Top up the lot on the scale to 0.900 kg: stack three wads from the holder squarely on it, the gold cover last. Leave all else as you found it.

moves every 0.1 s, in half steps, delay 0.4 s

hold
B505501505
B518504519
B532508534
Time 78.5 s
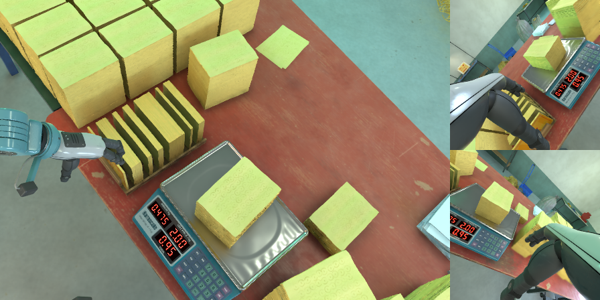C563 R502693264500600500591500542096t515488623i521606624m504606625e521642193 L458697339500600500409500457096t515512623i521394624m504394625e380694336

B542511543
B543512544
B535509536
B519505521
hold
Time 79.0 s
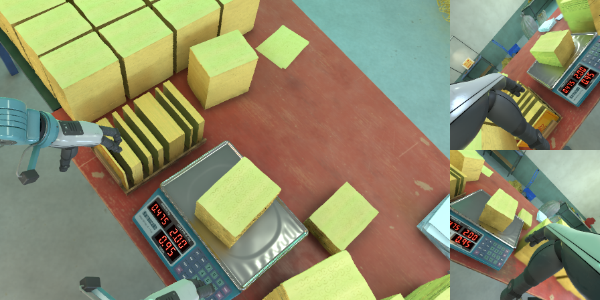C563 R506693279500600500586500550096t515488623i521606624m504606625e532642210 L456697351500600500414500450096t515512623i521394624m504394625e379694340

hold
hold
hold
hold
hold
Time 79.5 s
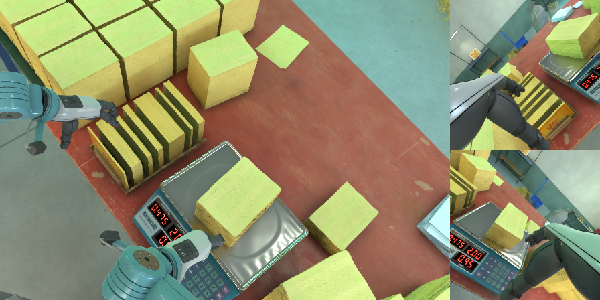C563 R508693292500600500583500556096t515488623i521606624m504606625e539642225 L453697359500600500417500444096t515512623i521394624m504394625e377694344

hold
Lm500501500
Li498500500m500515500
Li496500500m500547485
Li495500500m501555465
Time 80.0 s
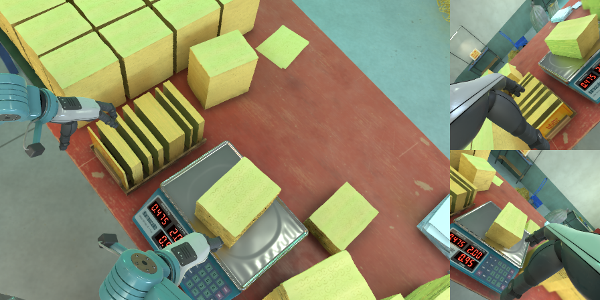C563 R509693292500600500583500556096t515488623i521606624m504606625e539642225 L453697359500600500417500444096t515512623i521394624m504394625e377694344

Lm502543453
Li498500500m502519463
hold
hold
hold
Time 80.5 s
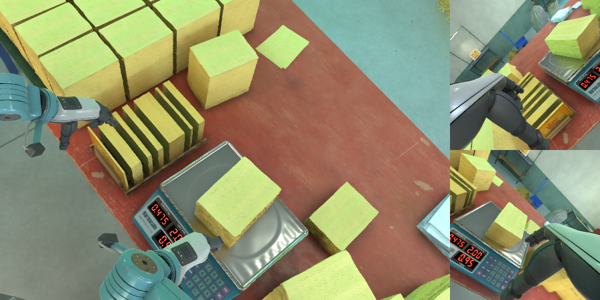C563 R509693292500600500583500556096t515488623i521606624m504606625e539642225 L453697360500600500417500444073t515512623i516396624m505454586e377694344

R504500494 L512512512t500495501i499505501
R508500486 L529526529500498500500t500489501i499511501
R516498476 L551548553498496498500t500488501i500512501
R523498466 L569568571498496498500t500487500i500513500
R527498460 L579584581498494496500t500488500i500512500e536490521
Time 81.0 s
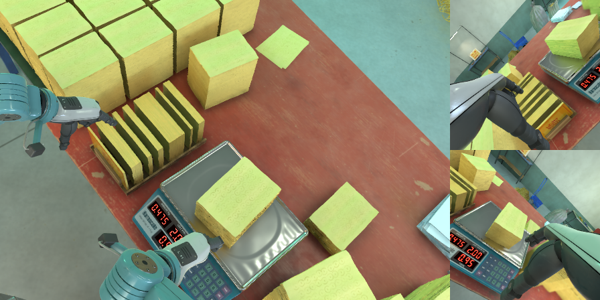C563 R509693292500600500583500556096t515488623i521606624m504606625e539642224 L454698360500600500417500444070t515511623i516396624m506457574e377694344

R529498459 L580588585498492496500t500495500i500505500e562528517
R529498457 L583578583498494496500t500484500i501516500m500500497e586552512
R529498459 L583560581498494496500t500498500i500502500m500499500
R527498458 L571536569498494496500t500487499i501513499m500500499
R523500462 L555516553500494496500t500503500i500495500m500500502
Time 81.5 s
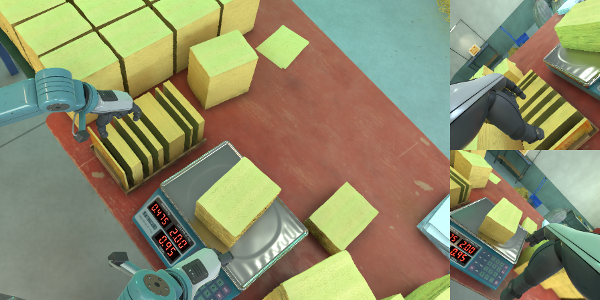C563 R515692283500600500583500556096t515488623i521606624m504606625e545642215 L471716379501600497420499440042t515493624i515415625m506457574e385692348

R519500470 L531504531500494496500m500500501
R512500482 L512500512t500506500i499492500
R504500492
R500500498
L502500500
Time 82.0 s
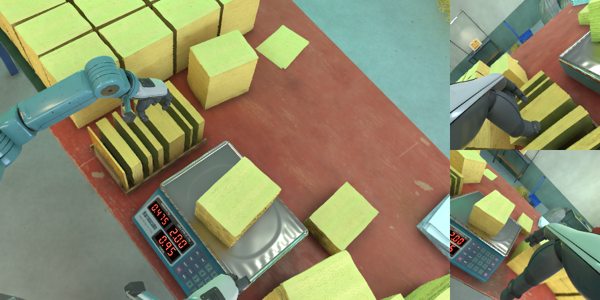C563 R522692272500600500583500556096t515488623i521606624m504606625e549643203 L487725395504600494424499435035t515488625i516419625m506456574e405699350

hold
E498500
E481499
E453497
E424496
E411495
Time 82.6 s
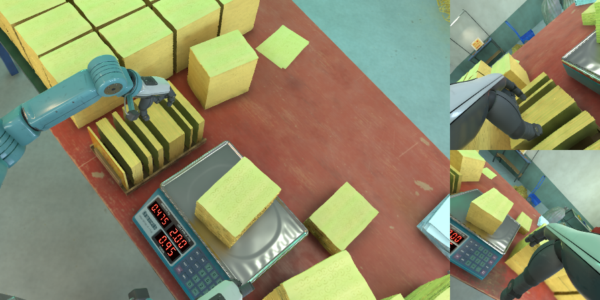C563 R522692272500600500583500556096t515488623i521606624m504606625e550643202 L487725395504600495424500435038t515489624i515417625m506456574e406700350

E420496
E447497
hold
hold
hold
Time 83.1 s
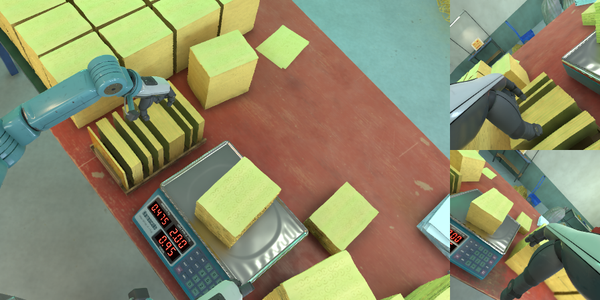C563 R522692272500600500583500556096t515488623i521606624m504606625e550643202 L487725395504600495424500435038t515489624i515417625m506456574e406700350

hold
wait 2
L501514502
L502530504
L501538502
L501536502
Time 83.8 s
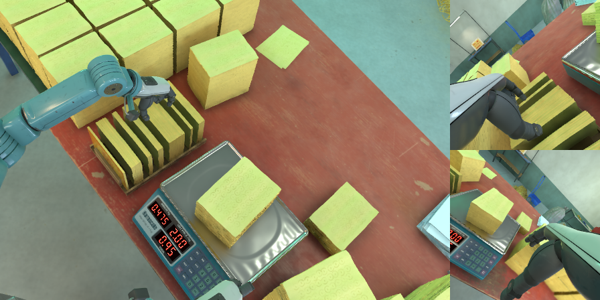C563 R522692272500600500583500556096t515488623i521606624m504606625e550643202 L487725395504600495424500435038t515489624i515417625m506456574e406700350

L500532500
L500524500t500496500i500503500
L500514500t500494500i500506500
hold
Lt500496500i500505500
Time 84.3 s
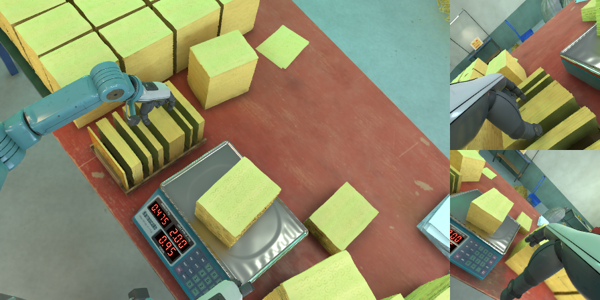C563 R522692272500600500583500556096t515488623i521606624m504606625e550643202 L487733396504600495424500435038t515489624i515417625m506456574e405703349

Lt500495500i501505500
Lt501482497i502518497m500500497
Lt502470493i503529493
Lt503467491i504532491m500500497
L500488500t503465490i504533490m500500497
L500470500i504533490m500500497
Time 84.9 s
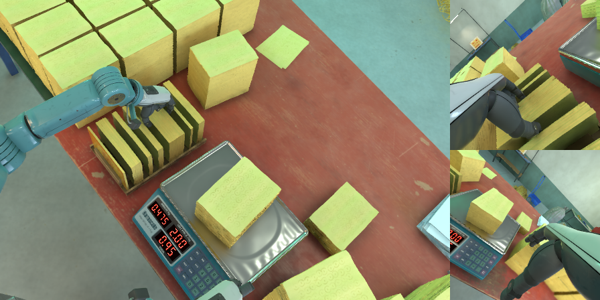C563 R522692272500600500583500556096t515488623i521606624m504606625e550643202 L487735396504600495424500435029t515484624i515423625m506456573e405703348

L500440500m500500497
L499416498m500500497
L500400500
L500394500499500498500m500500497
L497396499
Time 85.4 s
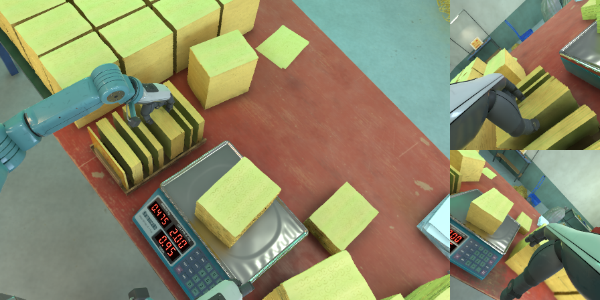C563 R522692272500600500583500556096t515488623i521606624m504606625e550643202 L488729396504600495424500435024t515480624i514426625m506456569e406701350

L495406498499496503500m500500497
L490428493493490510500
L484452490485482516500
L481472487475470523500t502467490m500499499
L480484485465462529500e545458508
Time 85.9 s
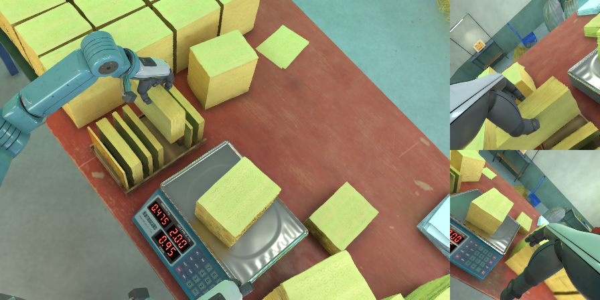C563 R522692272500600500583500556096t515488623i521606624m504606625e550643202 L487703395504600494424500434024t515480624i514427625m506456565e411691354

L484488479459456530500e544446508
L489490476456452529500e537442505
L499492470454450524500e530436504
L507492464450450521500e522432501
L516494459448450516500e519440498
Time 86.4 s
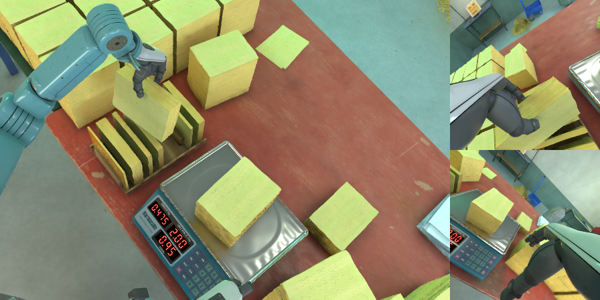C563 R522692272500600500583500556096t515488623i521606624m504606625e550643202 L481695390488592464454462420025t515480624i514426625m506455563e421680357

L527494454448448511500e522454496
L540498448447450505500e520476495
L548500442447450500500e512500497
L556504441446450494500e498520501
L562508438448450489500
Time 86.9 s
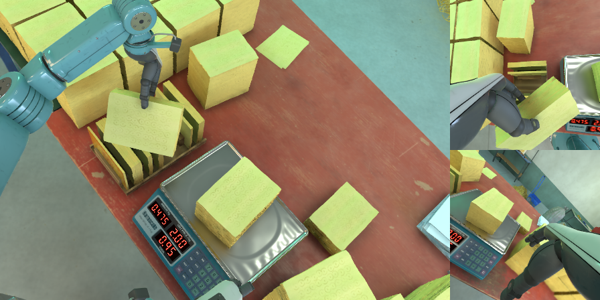C563 R522692272500600500583500556096t515488623i521606624m504606625e550643202 L486693377504564423497423436024t515480624i514426625m506455563e428665357

L564514437449448484500
L564518439451448481500
L562522445462450480500
L560524448472452482500
L553526453483460488500
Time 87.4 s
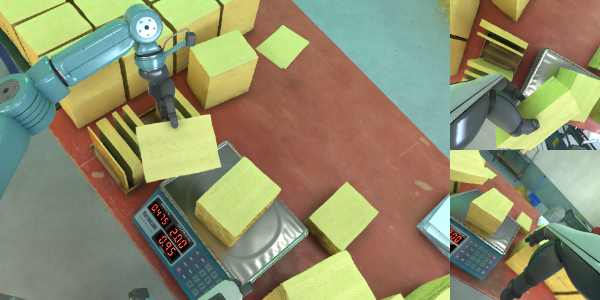C563 R522692272500600500583500556096t515488623i521606624m504606625e550643202 L502693362542526413509403476024t515480624i514426625m506455563e426671357

L548524460492468493500
L540522468497478495500
L533516476500488496500
L522512485
L514506491
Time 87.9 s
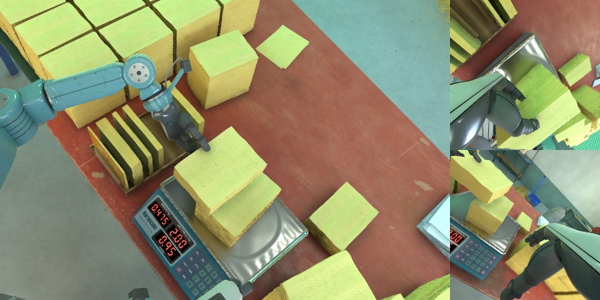C563 R522692272500600500583500556096t515488623i521606624m504606625e550643202 L519699351574501433502400500024t515480624i514426625m506455563e416683357

hold
hold
hold
Lt502468490i506532489
L500500500
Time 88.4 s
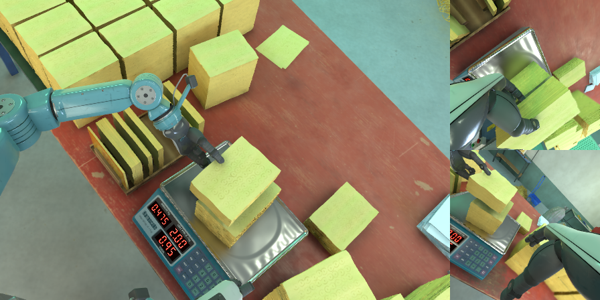C563 R522692272500600500583500556096t515488623i521606624m504606625e550643202 L525702347578500437500400500024t515480624i514426625m506455563e418685356

L501510502499500498500
L501520502t501476494i501525493
L501524502t502492499i499509499
L500522500t502501500i498500500
L500514500t503501500i500499500
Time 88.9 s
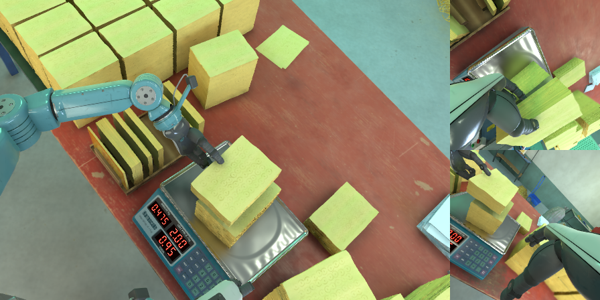C563 R522692272500600500583500556096t515488623i521606624m504606625e550643202 L525703347578500437500400500024t513480624i518426625m506455563e418685356

L500508500t502501500i500499500
L500504500t500502500i500500499
Lt500506500i500497500m500500502
Lt500512500i499491500m500501506
Lt500509500i499491500m500500506
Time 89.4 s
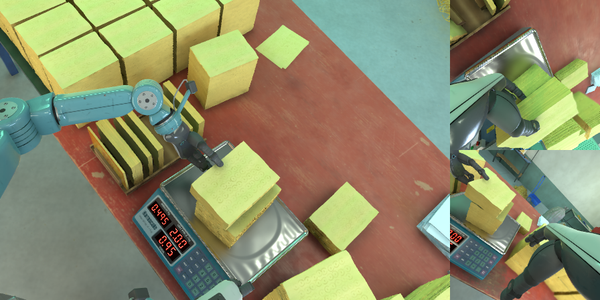C563 R522692272500600500583500556096t515488623i521606624m504606625e550643202 L525707348578500437500400500029t515483624i516421626m506455563e418687355

Lt500504500m500500506
L498500501t501500500i500500499m500500505
L492500506i500503500m500501505
L485500511
L482500517
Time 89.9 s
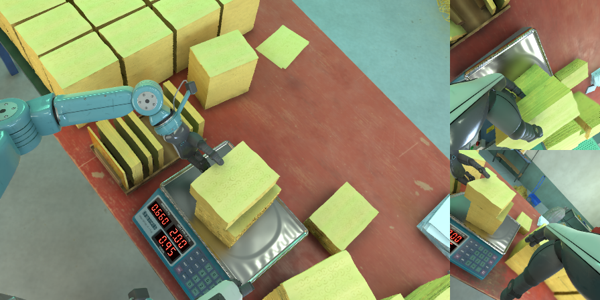C563 R522692272500600500583500556096t515488623i521606624m504606625e550643202 L525708348578499437499400500044t514493624i515412625m506456569e418687355

L481496520
L483484517
L490474511
L501472502500502500500
L508480494
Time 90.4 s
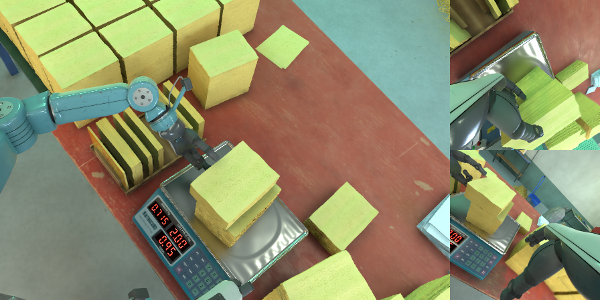C563 R522692272500600500583500556096t515488623i521606624m504606625e550643202 L521707351578500437500400500042t516492624i515415625m506457574e415687356

L517490485
L521496479
L519500480
L517500483
L510500489
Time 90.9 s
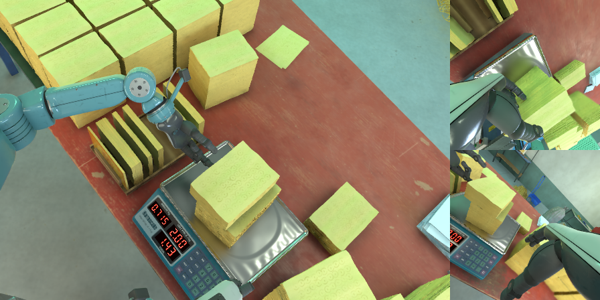C563 R522692272500600500583500556096t515488623i521606624m504606625e550643202 L522702351577500437500400500042t516492624i515415625m506457574e416685356

L506500495
hold
hold
hold
L495500509502500499500t500495500i500505500
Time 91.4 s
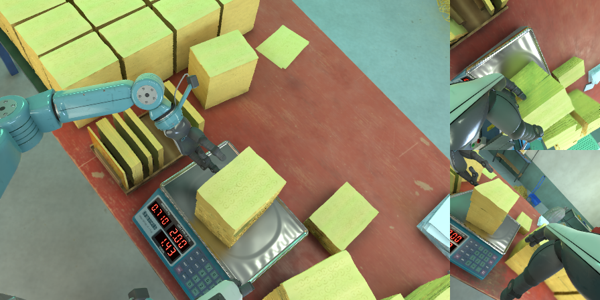C563 R522692272500600500583500556096t515488623i521606624m504606625e550643202 L525702347577500437500400500042t516492624i515415625m506457574e419686356

L490500520506504499500t500489500i500511500
L481500540515510500500t500489500i500512500
L476498557524518500500t500490500i500512500
L473494574537528498500t500492500i500505500
L471494584546534499500t500500499i500503500
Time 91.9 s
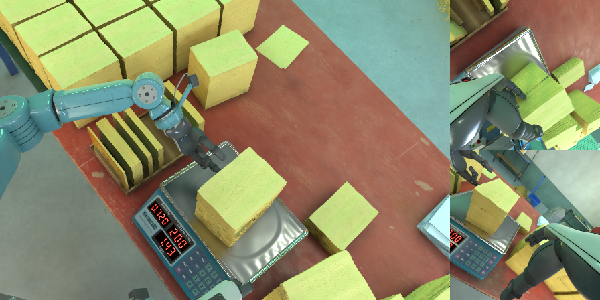C563 R522692272500600500583500556096t515488623i521606624m504606625e550643202 L524702350576502435499400497032t516486624i515422626m506457574e418685356

L472496586552538498500t500489498i501514497m500500498
L475498584556540498500t500498500i500502500m500500501
L480504580556542498500t500491499i501509498m500500499
L484510576556542498500t499502501i499494501m500500501
L485520571557540500500t500502501
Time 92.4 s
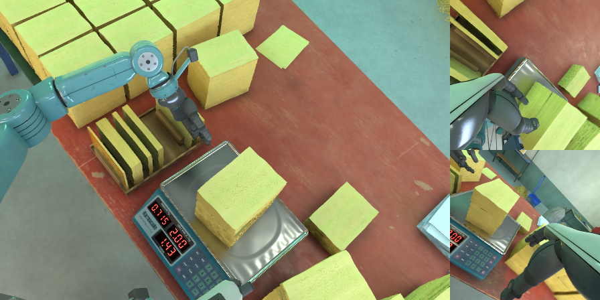C563 R522692272500600500583500556096t515488623i521606624m504606625e550643202 L516702368558525422493407465018t516477624i515432625m506457574e426679356

L486526570559540499500
L486534570558540497500
L487542568558542497500
L486546566556542498500
L487546561556540498500
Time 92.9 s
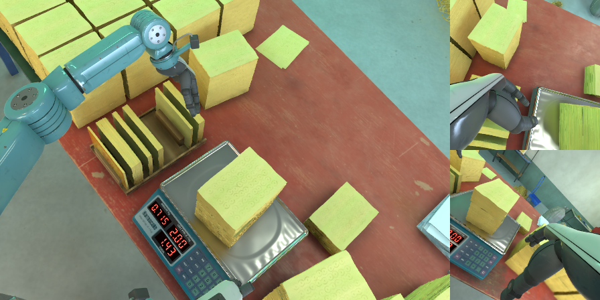C563 R522692272500600500583500556096t515488623i521606624m504606625e550643202 L510707388529564429472435430016t515475624i515432625m506457574e437670354

L488544550556540498500e456522509
L490540536556540498500e442524514
L491532519549536497500
L496524506540530497500
L498518501530520497500
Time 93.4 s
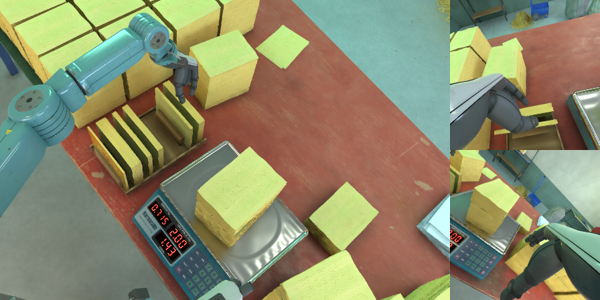C563 R522692272500600500583500556096t515488623i521606624m504606625e550643202 L505719406509592463442475423016t515475625i515431625m506457574e434673355

L499512498519512498500
L499506498509506500500
hold
hold
hold
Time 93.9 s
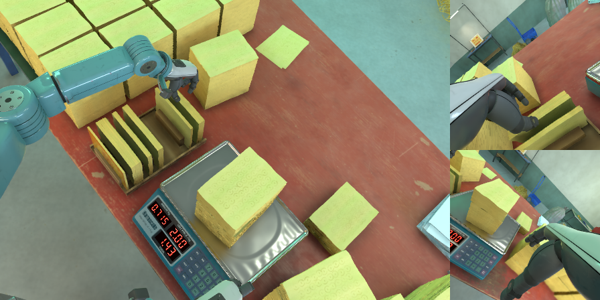C563 R522692272500600500583500556096t515488623i521606624m504606625e550643202 L503726409505600495424500435016t515475625i515431625m506457574e422678357

L501510502497500499500
L501522502
L502532499
L502534499
L500530500
L498522501t500496500i500502500
